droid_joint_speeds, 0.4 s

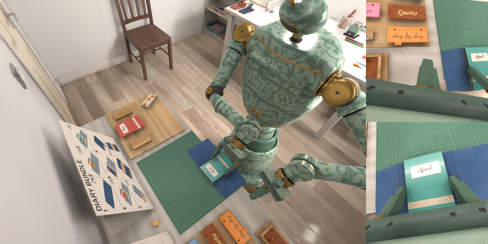R joints 56 -7 -78 86 41 -115 -63, 499 107 26, 68 -1 -74, -1 -100 -1, 89. L joints 34 68 -37 124 63 -67 -126, 513 302 90, 65 -18 -74, -27 -96 0, 0. Torso joints 292. Base. Camera 879 345 870, -36 -50 -79, -81 58 0

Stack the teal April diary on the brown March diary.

[0.00, 0.00, 0.00, -0.01, 0.00, 0.01, 0.00, 0.09, 0.00, 0.00, 0.00, 0.00, 0.00, 0.00, 0.00, 1.00, 0.000, 0.000, 0.000, 0.000]
